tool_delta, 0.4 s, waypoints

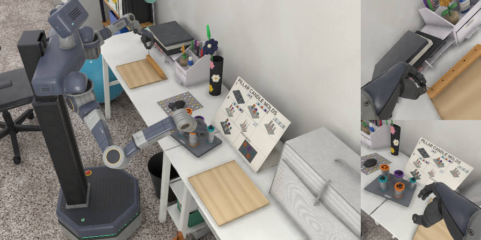R 45 1121 1213, -15 97 20, 80 0 59, 48, tips 15 15 124, 24 78 125, 7 79 125, -10 40 66, -22 40 59. L -230 1202 2179, 0 100 0, -97 0 -26, 4, tips 15 -37 125, 24 -56 126, 6 -56 126, -10 -40 64, -21 -39 58. Base. Camera 1323, -1 65 76, 100 1 0

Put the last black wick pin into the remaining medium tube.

R500500500500500500499t500500500i500500500m500500500r500500500l500500500 L500500486500500501496t500488496i499505498m499507497r500500496l501499496 B500500500
